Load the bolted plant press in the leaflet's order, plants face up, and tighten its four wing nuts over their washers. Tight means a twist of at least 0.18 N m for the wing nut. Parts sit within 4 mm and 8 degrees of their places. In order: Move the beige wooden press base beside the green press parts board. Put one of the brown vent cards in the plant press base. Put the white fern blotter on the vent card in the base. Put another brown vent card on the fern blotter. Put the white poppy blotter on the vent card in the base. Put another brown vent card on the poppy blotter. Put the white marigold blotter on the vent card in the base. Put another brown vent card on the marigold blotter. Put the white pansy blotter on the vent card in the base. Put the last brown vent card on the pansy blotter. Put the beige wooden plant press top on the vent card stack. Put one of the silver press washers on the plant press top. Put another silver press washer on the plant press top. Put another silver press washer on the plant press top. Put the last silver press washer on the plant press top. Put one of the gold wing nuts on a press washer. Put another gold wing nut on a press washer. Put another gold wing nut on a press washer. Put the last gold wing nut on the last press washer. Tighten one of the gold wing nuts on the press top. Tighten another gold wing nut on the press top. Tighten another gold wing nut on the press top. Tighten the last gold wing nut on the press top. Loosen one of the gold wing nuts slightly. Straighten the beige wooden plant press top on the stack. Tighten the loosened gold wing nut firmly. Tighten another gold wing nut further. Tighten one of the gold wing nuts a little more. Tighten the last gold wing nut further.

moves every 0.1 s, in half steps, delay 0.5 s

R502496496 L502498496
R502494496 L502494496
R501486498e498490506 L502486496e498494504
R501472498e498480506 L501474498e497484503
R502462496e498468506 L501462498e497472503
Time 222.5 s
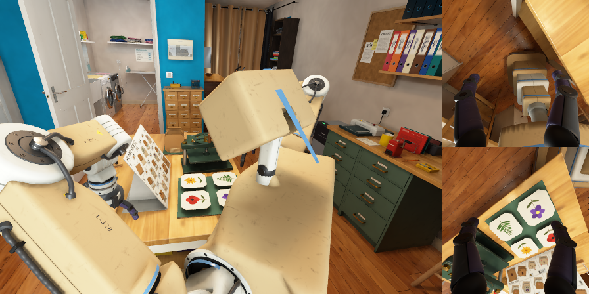C525 R535617470500600500454500411126t500426646i500574647e587536452 L430623360500600500547500589126t500575646i500426647e438542306

R502452496e498460504 L502452496e500464504
R502442496e497454501 L502442496e503458503
R502446496e497454501 L502448496e503460503
R501452498e497456503 L501452498e500460504
R501456498e496456505 L501456498e498462504
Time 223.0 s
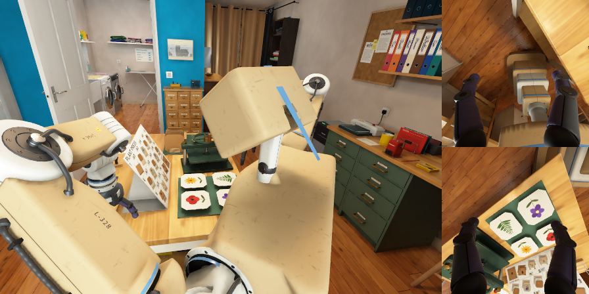C525 R535613470500600500454500411126t500426646i500574647e587533452 L430620360500600500547500589126t500575646i500426647e438538306

R501454498e497456503 L501456498e500462504
R502450496e497456501 L502454496e501460503
R502454496e498460504 L502456496e499462502
R500454496e496458505 L502454496e499460502
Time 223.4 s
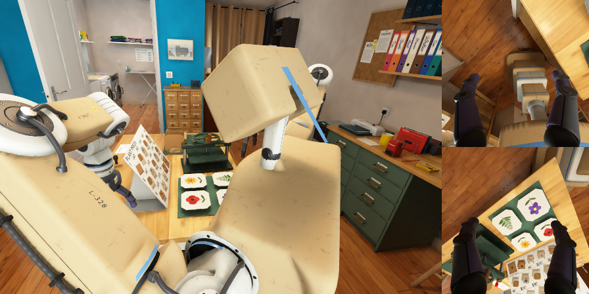C525 R535604470500600500454500411126t500426646i500574647e587526452 L430610360500600500546500589126t500575646i500426647e438532306

R502458496e496458505 L502458496e498462504
R501456498e497456503 L501456498e498462504
R502452496e497456503 L502452496e500460504
R502450496e497456503 L502452496e500458504
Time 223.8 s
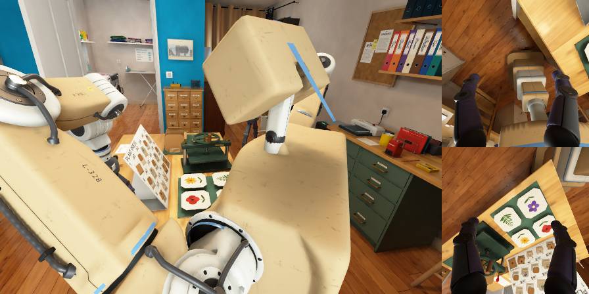C525 R535594470500600500454500411126t500426646i500574647e587515453 L430600360500600500547500589126t500575646i500426647e438521307

R502452496e497456503 L502454496e498460504
R501454498e496456505 L502456496e498462504
R499454497e496458505 L502454496e498462504
R502454496e496458505 L502456496e498462504
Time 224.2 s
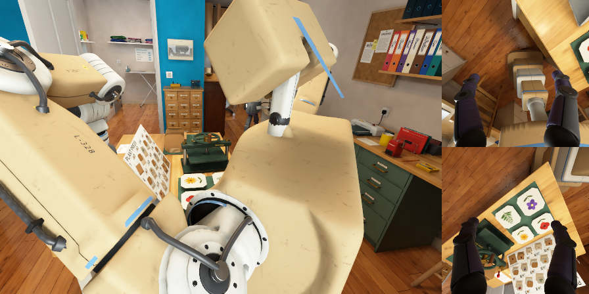C525 R535587470500600500454500411126t500426646i500574647e587508453 L430593360500600500546500589126t500575646i500426647e438515307

R502460496e498460506 L502460496e496464505
R502470496e498466510 L502470496e494472504
R502480496e496480509 L501482498e494486504
Le496498505
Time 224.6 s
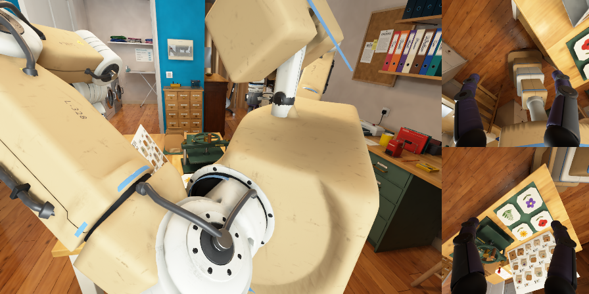C525 R535576470500600500454500411126t500426646i500574647e587497453 L430583360500600500546500589126t500575646i500426647e438505307

L502498496
hold
hold
hold
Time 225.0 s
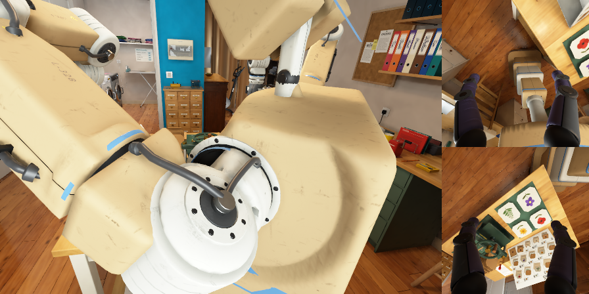C525 R535570470500600500454500411126t500426646i500574647e587491454 L430576360500600500547500589126t500575646i500426647e437500307

hold
R501500498499498502500
R503502499498494504500
R506506500497490507500
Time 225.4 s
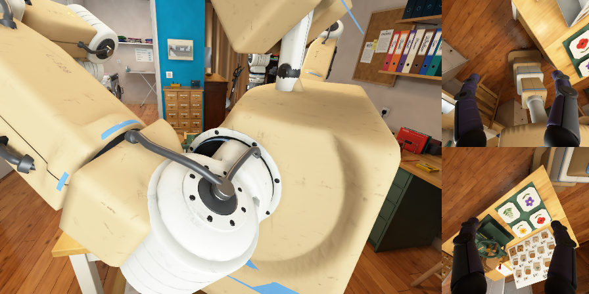C525 R535569470500600500454500411126t500426646i500574647e588491455 L430575360500600500547500589126t500575646i500426647e436499307

R508512501495486511500
R506518500494482515500
R503524499492476519500
R499530497494468521500
R492536494495462524500
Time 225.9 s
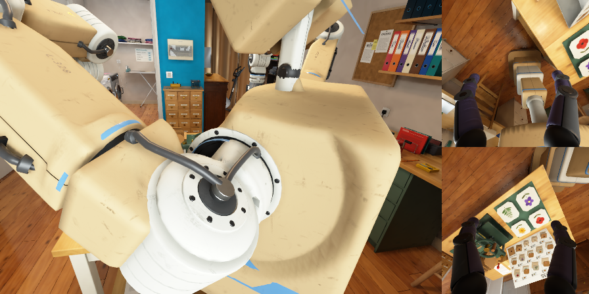C525 R535570471498600499456498410126t500426646i500574647e588491455 L430575360500600500547500589126t500575646i500426647e436499307

R481540488494456526500e526572526
R471546482495448528500e519582532
R460548475498440532500e505588535
R448546468503434534500e494588536
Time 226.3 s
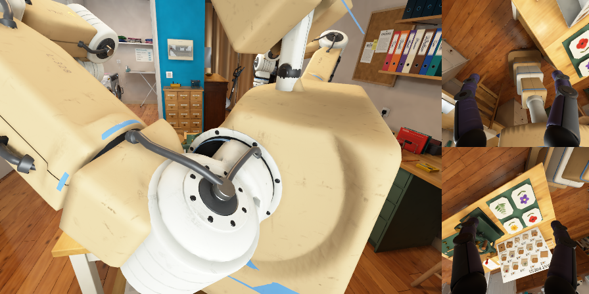C525 R535574471487599493470489405126t500426646i500574647e595499457 L430575360500600500547500589126t500575646i500426647e436499307

R437542459507428535500e477588540
R426538453513420538500e459580542
R422530448518414535500e443562544
R421524446524410536500e428548544
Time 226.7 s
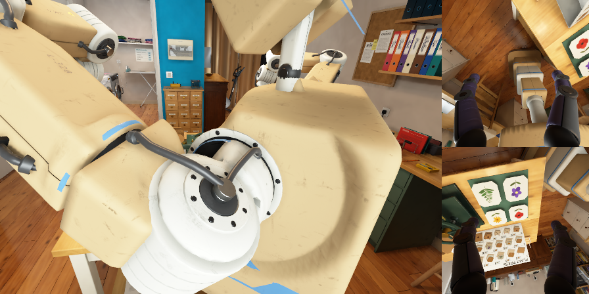C525 R530584469473594482506483402126t500426646i500574647e601513462 L430575360500600500547500589126t500575646i500426647e436500307

R423518445527410535500e424538538
R429508451534410533500e417516533 Le500502504
R436504456539406531500e413496527
R442500468547406528500e409474521
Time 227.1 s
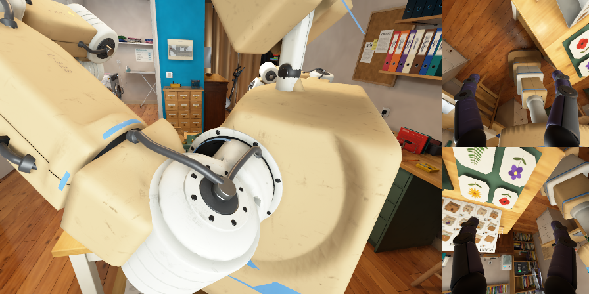C525 R517593461463588469558496419126t500426646i500574647e597531470 L430575360500600500546500589126t500575646i500426647e436499307

R451498478548408524500e412462514
R462494493551416519500e422450505
R472490506550422514500e434442499
R480486518550430510500e445438492
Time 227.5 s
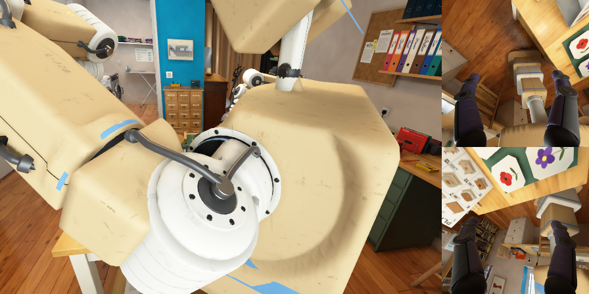C525 R501596451465586463592525470126t500426646i500574647e582538477 L430575360500600500546500589126t500575646i500426647e436499307

R485482526547438506500e453438487
R489478532546444504500e462436482
R492476536543452500500e469440481
R496476535538460498500e475448481
